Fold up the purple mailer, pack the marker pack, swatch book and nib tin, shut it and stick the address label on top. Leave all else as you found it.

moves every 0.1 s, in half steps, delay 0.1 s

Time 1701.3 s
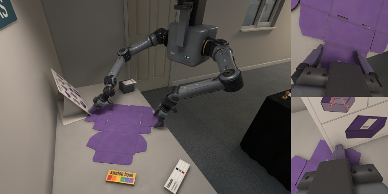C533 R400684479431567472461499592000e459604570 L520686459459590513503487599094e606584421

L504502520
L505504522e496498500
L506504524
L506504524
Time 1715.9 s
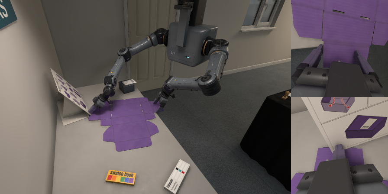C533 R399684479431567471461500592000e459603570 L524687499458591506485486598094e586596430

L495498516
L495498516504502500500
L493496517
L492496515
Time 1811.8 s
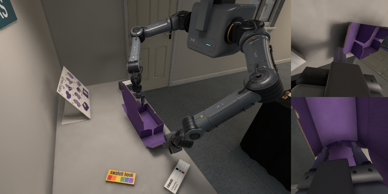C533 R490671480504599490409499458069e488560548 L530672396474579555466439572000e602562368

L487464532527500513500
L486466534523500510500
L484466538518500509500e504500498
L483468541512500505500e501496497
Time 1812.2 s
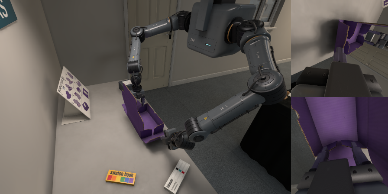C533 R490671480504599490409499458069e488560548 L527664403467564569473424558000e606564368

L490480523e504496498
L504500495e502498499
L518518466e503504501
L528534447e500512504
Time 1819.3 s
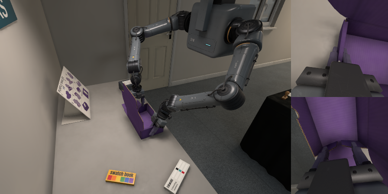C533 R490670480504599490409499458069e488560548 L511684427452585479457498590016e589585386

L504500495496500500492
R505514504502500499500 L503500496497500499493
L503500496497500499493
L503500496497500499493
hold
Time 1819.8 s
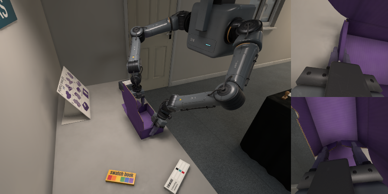C533 R490670480504599490409499458069e488560548 L511684427452585478457499590013e589585386

R505510504502500499497 L502500499500502500508
R501494511 L502502499
R498474517502504499500
R486462533502520499496 L502508499500500500500
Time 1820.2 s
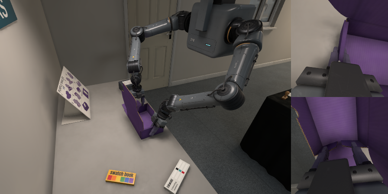C533 R490670480504599490409499458069e488559549 L511684427452585478457500590013e588585386

R476464549504536498497 L500512500
R474480557504548495500 L500518500
R473492552504554495497e500494543 L500522500500500500508e490502507
R475496552507556496500 L500526500
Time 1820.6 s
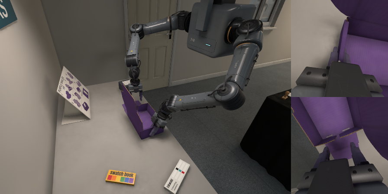C533 R485663490503600491402502481063e487556559 L511684426452585478457500590014e588585387

R478496548505556497497 L500528500
R480500547505556497500 L500530500
R478502548506556499497 L500532500
R479506545504556500500 L499534498
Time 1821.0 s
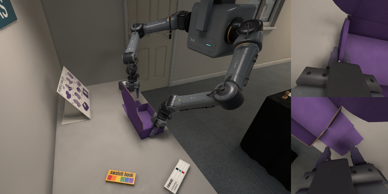C533 R481662499503600494402504519057e488556568 L511685426454586478457500590014e588585387

R481512546504556500497 L499534498
R480522544504556500500e506508520 L499534498
R480528543504554500497
R480538543504554500500
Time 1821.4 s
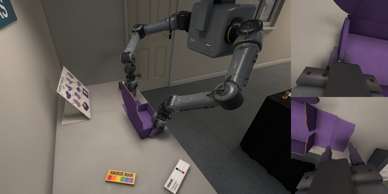C533 R476665510501600497423503564051e490558574 L512685427455587479457500590014e588586387

R483546541504552500497
R484546538503540501500
R485542535501528502497
R488532529501514502500 L497526499
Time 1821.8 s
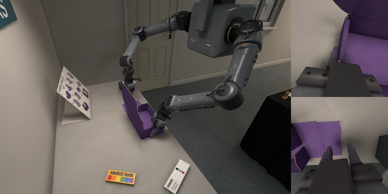C533 R471675518501600500452501588045e492564576 L512686427455587479457500590014e588586387

R492522523500504500497 L497518499
R495512512500500500500 L497512499
R500504504500500500497 L497508499
L497508499
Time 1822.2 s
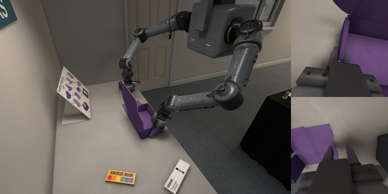C533 R469680523500600500458500591039e493566577 L512685427455587479457500590014e588586387

R501500502500500500497
hold
R501500502500498500497
hold
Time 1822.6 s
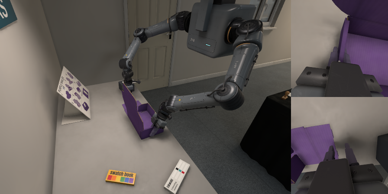C533 R469680523500600500458500591033e493566577 L511685426454586479457500590014e588586387

R500500500500500500497
hold
R501500502500500500497
hold
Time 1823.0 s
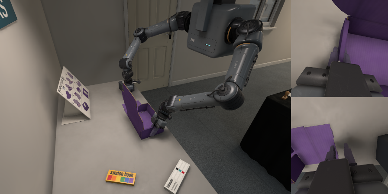C533 R469680523500600500457500590027e493566577 L511685426454586479457500590014e588586387

R501502502500500500497
R500502500
R500500500500500500497
hold
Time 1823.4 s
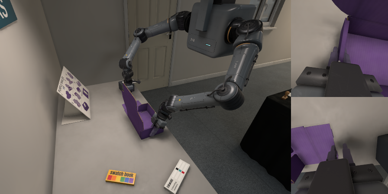C533 R469680523500600500457500590021e493566578 L511685426454586479457500590014e588586387

R501500502500500500497
hold
R501502502500500500497
hold
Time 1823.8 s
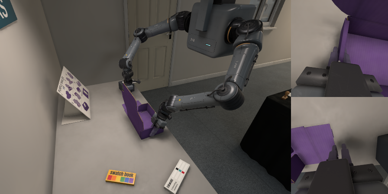C533 R469680523500600499457500590015e493566578 L511685426454586479457500590014e588586387

R501500502502500499497
hold
R500500500500500500497
hold
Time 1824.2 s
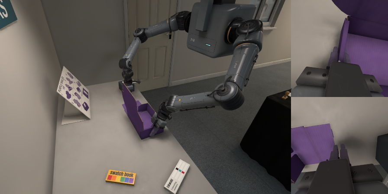C533 R469680523500600500457500590009e493566577 L511685426454586479457500590014e588586387

R501502502500500500495
R503512501
R504524500500502500500
R506530499
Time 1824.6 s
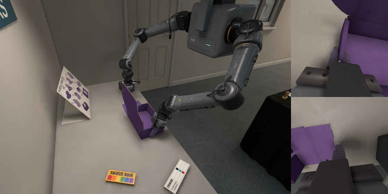C533 R469681523500600500457500590000e493567577 L511685426454586478457500590014e588585387

R504530500
R504528503
R501522502
R504512495
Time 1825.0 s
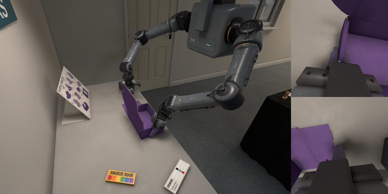C533 R470687523500600500458500591000e494570575 L511685426454586478457500590014e588585387

R507504487e497500486
R508500485
R507500487
R506498490492500498500
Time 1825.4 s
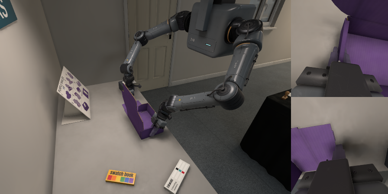C533 R471689521500600500458500591000e494571572 L511685426454586478457500590014e588585387

R507492487480500492500
R507482487470500486500
R507474487465500485500
R508466485464500483500
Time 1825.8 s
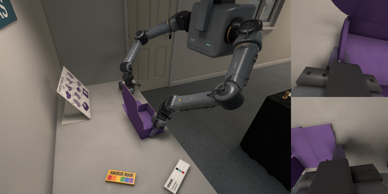C533 R471687521505599489459512590000e495570578 L511685426454586478457500590014e588585387

R510460481463498481500
R511458478461498482500
R511458478462500484500
R512458476465500485500
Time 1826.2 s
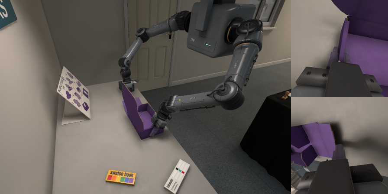C533 R472680519516593467461537584000e498568588 L511685426454586478457500590014e588585387

R513460473465500485500
R515460472467500486500e506498515
R515460469467500486500
R516460467470500486500
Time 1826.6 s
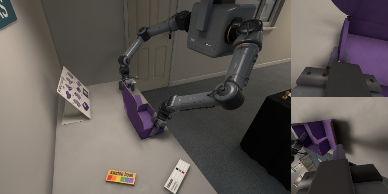C533 R475670513527577442468564570000e500567593 L511685426454586478457500590014e588585387

R516464467477500490500
R519466463485500492500
R519470463491500496500
R509484482
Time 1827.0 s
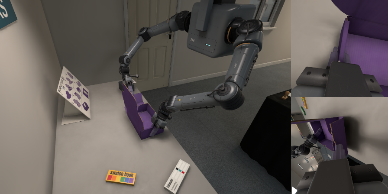C533 R478662506533563430473577557000e501568595 L511685426454586478457500590014e588585387

R495504512
R483522541
R475538559
R474554561
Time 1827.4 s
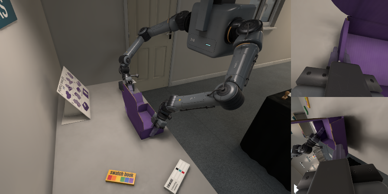C533 R477661507533562429474578556000e502568595 L511685426454586478457500590014e588585387

R474568557505500502500
R480578544511500503500
R487578532513502507500
R496564514513502507500
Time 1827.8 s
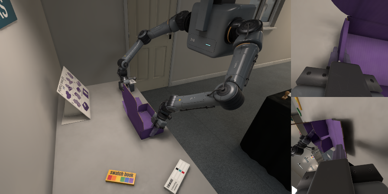C533 R472676519533565431473576559000e501573589 L511685426454586478457500590014e588585387

R502542499509500504500
R509518482503500501500
R515500472495500498500e500502496
R515480472488500495500
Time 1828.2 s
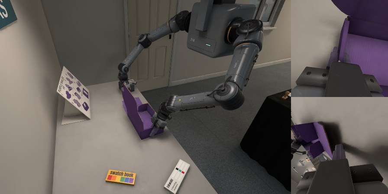C533 R472685519530569435471572563000e501578584 L511685426454586478457500590014e588585387

R512464476486500494500
R510456481488500495500
R511452478
R513450473501504502500
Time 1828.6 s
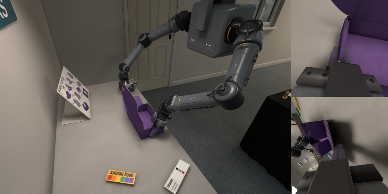C533 R475679513533562429474579556000e502577586 L511685426454586478457500590014e588585387

R514452466504508507540
R516456462503514514540
R515458456500520521540
R513470457499524523540
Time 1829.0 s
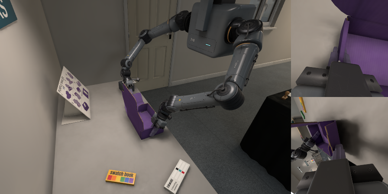C533 R478668505524565428473576559000e504572596 L511685426454586478457500590014e588585387

R510482459497526524540e519498528
R511492460495526525536
R511496460496524527500
R514498459497522524500
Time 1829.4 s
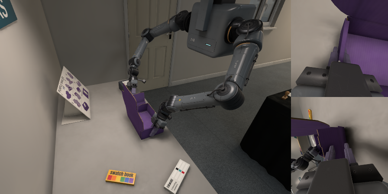C533 R480663496498566425471572563037e509572603 L511685426453586478457500590014e588585387

R515498456498520522500
R513500468499514514500
R507502487
hold
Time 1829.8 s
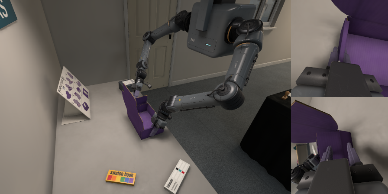C533 R483662487476562426470568567044e511577602 L511685426453586478457500591014e588585387

hold
hold
R507504492501500502500
R513508482504500503500
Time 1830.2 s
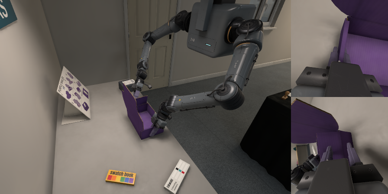C533 R483663487476562425469568567044e511578602 L511685426454586478457500590014e588585387

R515514476508500502500
R515516476512500505500
R512518480517500507500
R511520483521500509500
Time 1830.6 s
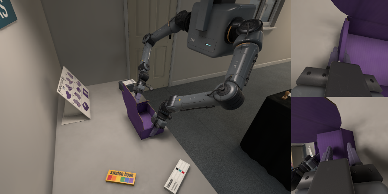C533 R485665481473566430467562571044e511581597 L511685426453586478457500590014e588585387

R509516486526500511500e483508464
R508512489532500513500
R505510493533498514500
R504514495533498514500
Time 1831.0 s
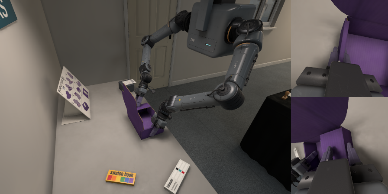C533 R487668479467576445463543582044e508583590 L511685426453586478457500590014e588585387

R502518499530500514500
R502524499523500510500
R502530499518500509500
R502532499514500506500e497514465
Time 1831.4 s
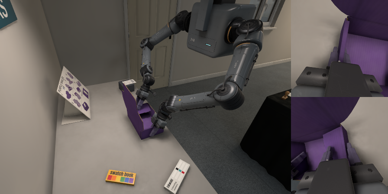C533 R487672478460582460459523588045e506586582 L511685426453586478457500590014e588585387

R503536501514500504500e498512467
R501538502514500504500
R499538503514500506500
R500534504513500507487
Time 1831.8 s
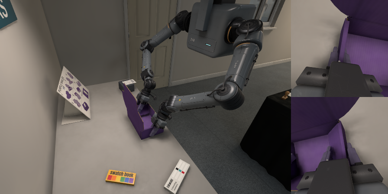C533 R487678478457584467459513590045e506589575 L511685426453586478457500590014e588585387

R498524508512500505500
R496514514512500505478
R496508514509502504500
R497506511506502503500
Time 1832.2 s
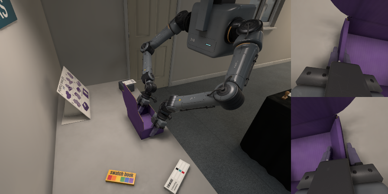C533 R487684479453585476458503591041e507591570 L511685426453586478457500590014e588585387

hold
R498502505503500501500
hold
R499502503505500502490
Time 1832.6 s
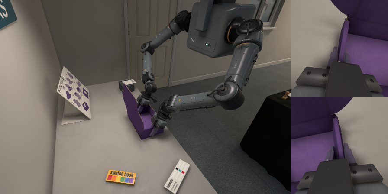C533 R486684480452585476458502591027e507592570 L511685426453586478457500590014e588585387

R499502503505500502490
R499502503503500501490
R498502505503500501490
R498500508505500502490
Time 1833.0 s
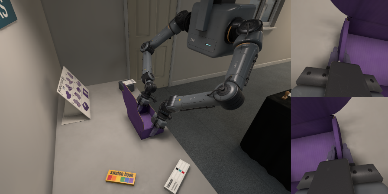C533 R486684480452584476458503591020e507591571 L511685426454586478457500590014e588585387

R499498507505502502490
R500498504504502500491
R499500503503500501492
R501500502503500501493
